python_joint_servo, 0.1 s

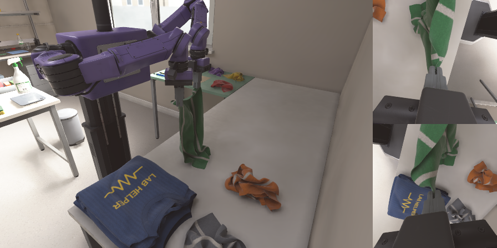R joints 94 21 97 98 -44 -120 -8, 451 -2 1096, 1 1 -100, 81 59 1, 2. L joints 151 47 38 127 -36 -82 -11, 393 195 1096, 0 -1 -100, -100 0 0, 2. Torso joints 820. Base. Camera 901 -549 1416, -52 69 -50, 79 61 0
right.servo_j([1.638, 0.359, 1.692, 1.705, -0.776, -2.099, -0.133])
right.gripper.move(0.002)
left.servo_j([2.636, 0.818, 0.660, 2.221, -0.623, -1.423, -0.184])
left.gripper.move(0.002)
torso.move(0.820)
base.move(0.000, 0.000, 0.000)

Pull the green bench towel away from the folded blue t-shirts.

right.servo_j([1.746, 0.368, 1.652, 1.719, -0.681, -2.075, 0.050])
right.gripper.move(0.000)
left.servo_j([2.707, 0.842, 0.644, 2.183, -0.540, -1.518, -0.206])
left.gripper.move(0.000)
